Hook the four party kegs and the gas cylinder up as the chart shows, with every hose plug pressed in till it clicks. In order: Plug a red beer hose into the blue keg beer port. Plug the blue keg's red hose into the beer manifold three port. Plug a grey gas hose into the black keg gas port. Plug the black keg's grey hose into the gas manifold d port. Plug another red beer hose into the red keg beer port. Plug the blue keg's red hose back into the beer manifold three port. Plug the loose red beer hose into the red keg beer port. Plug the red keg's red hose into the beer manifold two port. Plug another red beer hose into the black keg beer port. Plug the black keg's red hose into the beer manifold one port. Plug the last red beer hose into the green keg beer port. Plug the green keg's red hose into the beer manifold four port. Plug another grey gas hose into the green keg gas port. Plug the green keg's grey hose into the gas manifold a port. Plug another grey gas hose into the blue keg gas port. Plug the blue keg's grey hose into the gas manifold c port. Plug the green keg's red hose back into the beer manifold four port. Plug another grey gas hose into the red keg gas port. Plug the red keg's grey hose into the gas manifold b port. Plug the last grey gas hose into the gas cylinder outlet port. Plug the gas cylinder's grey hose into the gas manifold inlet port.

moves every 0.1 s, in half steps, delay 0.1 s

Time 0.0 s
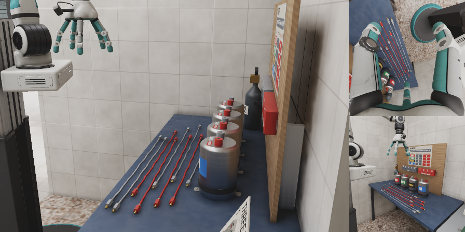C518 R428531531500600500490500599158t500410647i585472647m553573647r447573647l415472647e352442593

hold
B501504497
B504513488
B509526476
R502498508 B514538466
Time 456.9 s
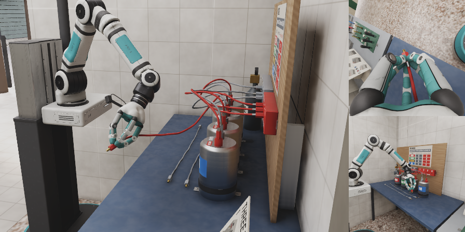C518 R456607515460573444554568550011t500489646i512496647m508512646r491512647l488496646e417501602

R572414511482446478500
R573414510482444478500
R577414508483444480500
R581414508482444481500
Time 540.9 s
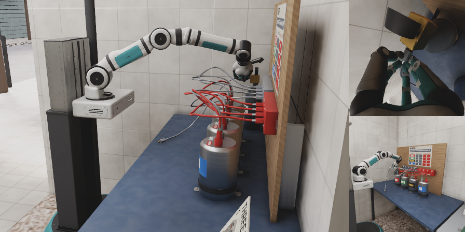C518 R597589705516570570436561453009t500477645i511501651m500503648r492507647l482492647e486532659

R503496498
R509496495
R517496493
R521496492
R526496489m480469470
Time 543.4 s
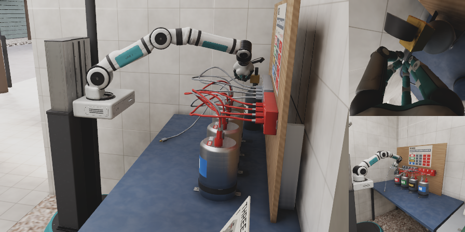C518 R598589705516570570436561454008t500476645i511501651m500503648r492507647l482492646e486532659

hold
hold
hold
hold
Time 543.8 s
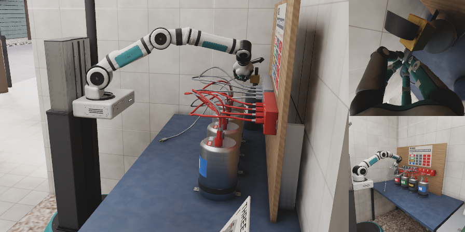C518 R598589705516570570436561454008t500476645i511501651m500503648r492507647l482492646e486532659

hold
R496496498499502494500
R495498499496506486500
R490498499496508477500
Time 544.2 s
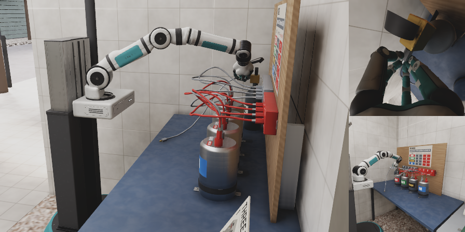C518 R598589705518570569437562454009t500477645i511501651m500503648r492507647l482492646e485531659

R490498499494510471500
R489496497494510474500
R491494496495508480500
R495492496
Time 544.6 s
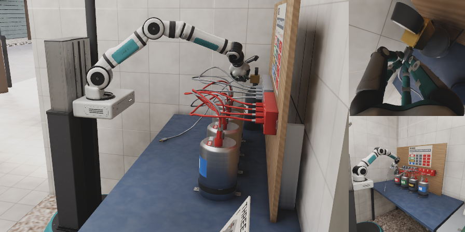C518 R597590705535568565446571455008t500477645i511501652m501503648r493506646l483491646e477520660

R501492495500502496500
hold
R503492494
hold
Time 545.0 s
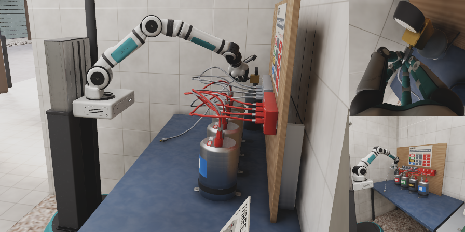C518 R597590705538567564448573455008t500477645i511501652m501503648r492506646l483491646e475518660

R503492494
hold
hold
R500488496502500503500
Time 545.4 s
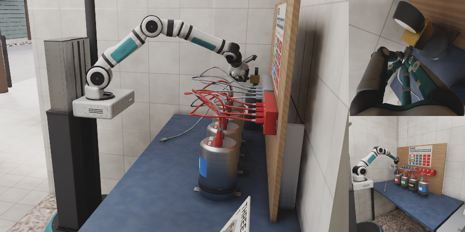C518 R597590705538567564448573455008t500477645i511501652m501503648r492506646l483491646e476518660

R498486497503500510500
R498486497502500508500
R501488495502500503500
R509490492
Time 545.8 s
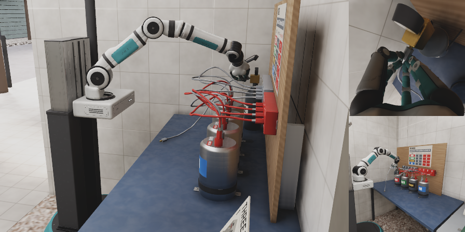C518 R597589705533568565445570455008t500477645i511501652m501503648r492506646l483491646e477520660

R520490491
R528490488
R531492486
R530492485
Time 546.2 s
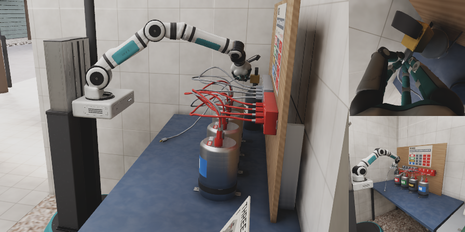C518 R600589705532568566444570454009t500478644i510502651m499504648r491507647l482492646e480523660

R530494487
hold
R525494488
R513494490
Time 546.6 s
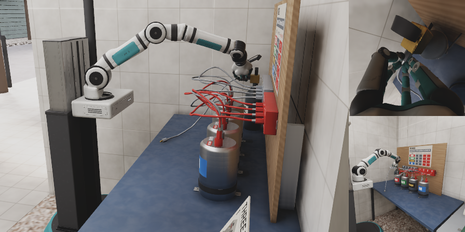C518 R600589705531568566445569454010t500479644i509504650m498505648r490508647l481493647e482526659

R503494494
R499494494
R496494493
R497494495
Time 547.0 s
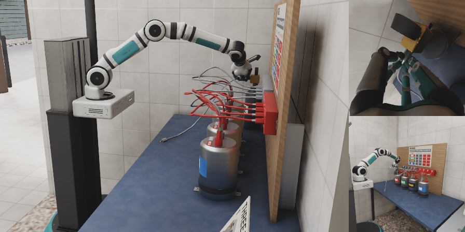C518 R599589705532568566445570455009t500478644i510502651m499504648r491507647l482492646e480523659

R499494494499504498500
hold
hold
Rt500517490i462508471m483473475r520477476l528512480
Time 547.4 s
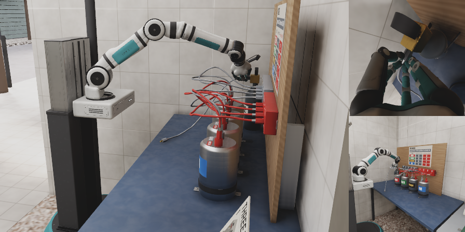C518 R599589705533568565444570455008t500478645i510502651m500504648r491507647l482492646e479522660

Rt500507496i485501489m496491490r509492489l514507490
Rt500496501i508493495m512513498r496511499l496501499
Rt500492502i518490496m517521499r490517501l489499501
Rt500491502i517491497m517521500r489518502l487498502
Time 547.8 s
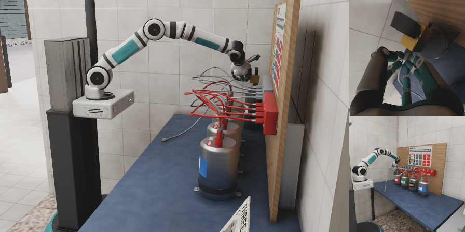C518 R599589705534568565444570455015t500476645i515501649m503507645r491511645l481492645e479522660

Ri514491499m512514501r492512501l488499501
Rt500498500i510492500r497505500l496499500
Ri509492501
Rt500501500i509491502r500499500l502500500
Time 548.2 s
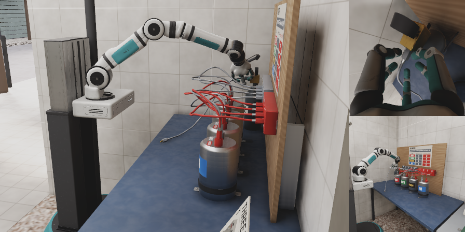C518 R599589704534568565444570455046t500469646i526495644m518524646r482526646l470490646e478521659

Ri509491503
Ri509490504
R501496502i510489504
R497488495
R487474482i511488505
R472462472499498498500i510488505
R456456465497498499500i510492504
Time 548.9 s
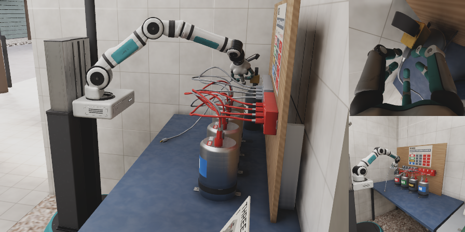C518 R598587703534568565444570455045t500469647i528489645m518525646r482525646l471491646e477520659

R431452466492492495500i498503500
R405450468484482489500i494507498
R390458474475472485500i493508498
R388472487471462482500i495505498
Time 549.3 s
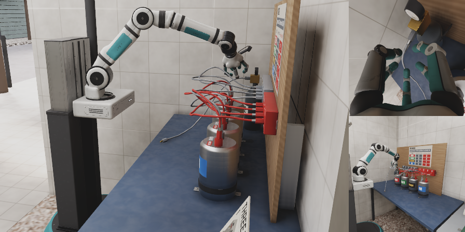C518 R584577696533571562451569448045t500469647i534486648m518525646r482525646l471491646e463507657

R390488498468456482500
R395498504468452482500
R397500507471450482500
R400502508472450484500
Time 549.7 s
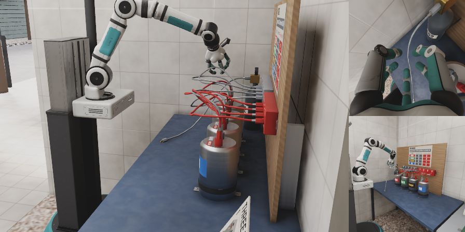C518 R560574694527579554481560422045t500469647i530491646m518525646r482525646l471490646e445497658

R402504507472450484500
R403504508474448483500
R405504507476448484500
R406502506477448485500
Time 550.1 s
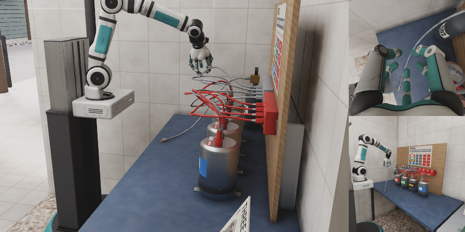C518 R538575696519587546520542412045t500469647i529491646m518525646r482525646l471490646e429492658

R409502507477446485500
R412504508477446485500
R412508505479448484500
R413512502480448486500
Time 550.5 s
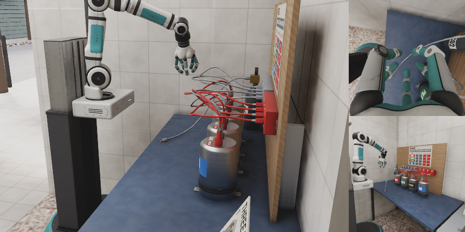C518 R518577697514592537559523422045t500469647i529491646m518525646r482525646l471490646e413490657

R420522498479446492500
R430540492479446496500
R448558482478446502500
R463574473477446509500
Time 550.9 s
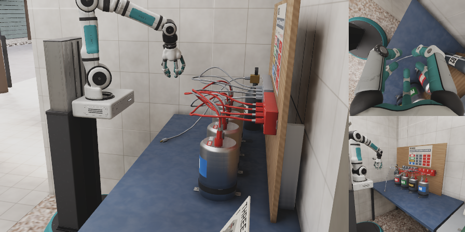C518 R501582697509596527586506450045t500469647i529491646m518525646r482525646l471490646e402490655

R477584469478448513500
R488588468480450517500
R494588466481450518500
R497586467482448520500
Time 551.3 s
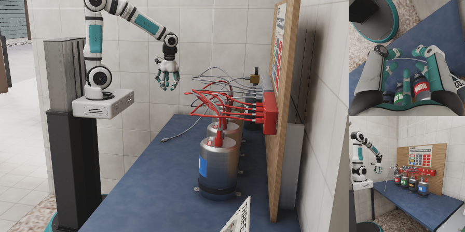C518 R495600690492599511599509487045t500469647i529491646m518525646r482525646l471490646e414490658

R501586467485448523500
R513586467488448523500
R534584466491448519500
R560578467493446516500
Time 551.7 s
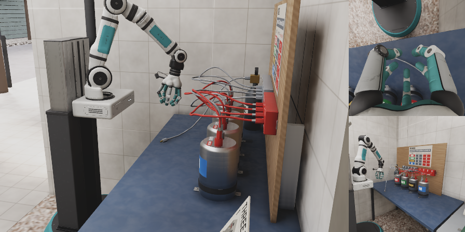C518 R495620683475596493593526525045t500469647i529491646m518525646r482525646l471490646e436494665

R575564470494452510500
R578548475498462504500
R563532481500474500500
R538518489500486500500
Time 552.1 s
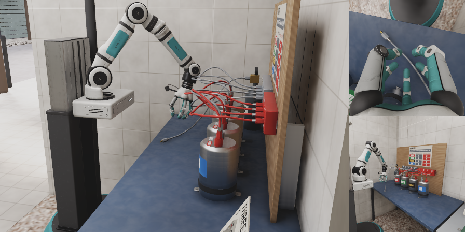C518 R510635676470593479576536554045t500469647i529491646m518525646r482525646l471490646e458505670

R519506496501494497500
hold
hold
hold
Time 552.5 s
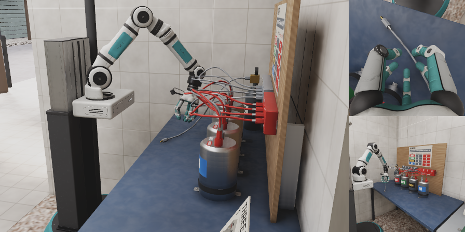C518 R516638675472593477572536560045t500469647i529491646m518525646r482525646l471490646e463508670

R520502514
R542508531
R552514541
R550518542500502500500
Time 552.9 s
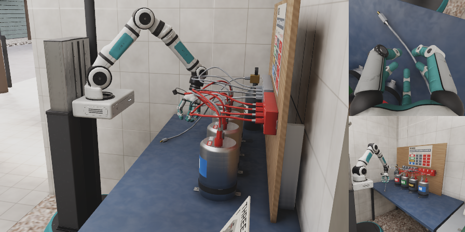C518 R521639678472593477572536560045t500469647i529491646m518525646r482525646l471490646e466511672

R545530536
R535540528
R520546514
R505544504t500502500i499500500m499499500r501499500l501500500
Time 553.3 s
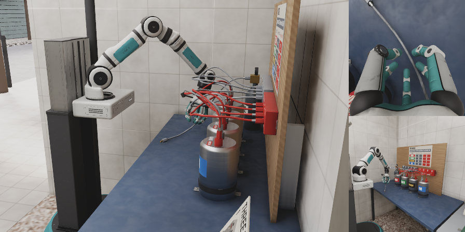C518 R531646686472593477572536559045t500469647i529491646m518525646r482525646l471490646e475521677

R497536499t500505500i495501500m497496500r503497500l505502500
R496526498t500508500i492502500m495493500r505494500l508503500
R499514498t500510500i490503500m494491500r506492500l510503500
R499502498t500511500i489504500m493491500r507491500l511504500
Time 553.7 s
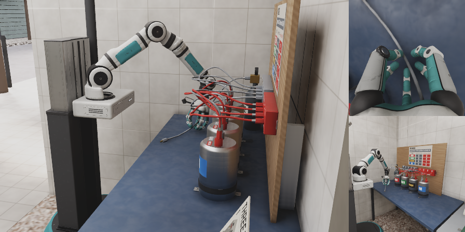C518 R532654687472593477572536559037t500474647i526491647m516522647r484522646l475492647e478526678

R497498499500502500500t500503499i497501499m498497499r502497499l504501499
Rt500506497i492503496m495493496r505493496l509503496
Rt500502500i498501500m499498500r501498500l502501500
Ri498501501m499498501r501498501l502501501
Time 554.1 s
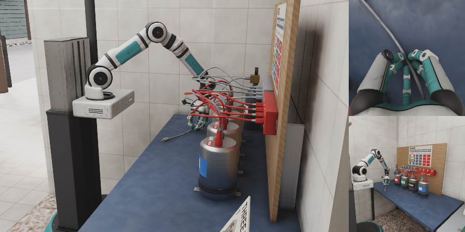C518 R532655687472593478573536558020t500482646i517494645m510514646r489515645l484495646e479526678

Ri499500502r501499502
Rt500502499i497501498m497497498r502497498l504501498
Rt500507497i491503495m494492495r506492495l510503495
R498494497t500510495i488504493m492489493r507490493l513504493
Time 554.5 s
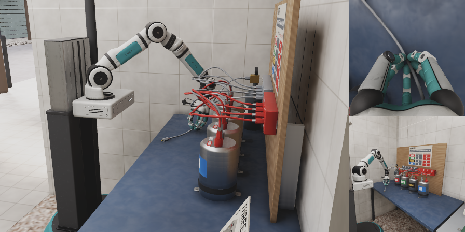C518 R532655687472593478573536558015t500484647i515495646m509512646r491512646l486496646e479526678

R495482496500502500500
R492466495499506503500
R490440492497512506500t500506497i492502496m495493496r503495497l505503497
R485420490496518509500t500505498i494502497m496495497r502497498l504503498
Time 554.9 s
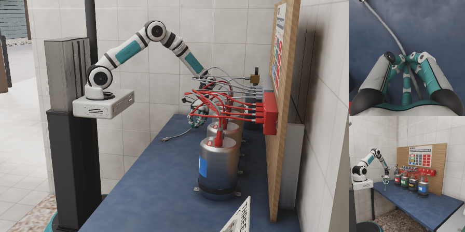C518 R531651687470593478574537557007t500488645i511496644m506509644r494508643l492496644e477524678

R471412494494520510500t500503499i496501498m497496498r501499500l503502499
R456420500494520510500t500502499i497501499m498498499r501500500l501501500
R435446512495520512500t500501500i498500500m499498500r500500501l500501500
R421474523495520512500i499500500m499499500r499501501
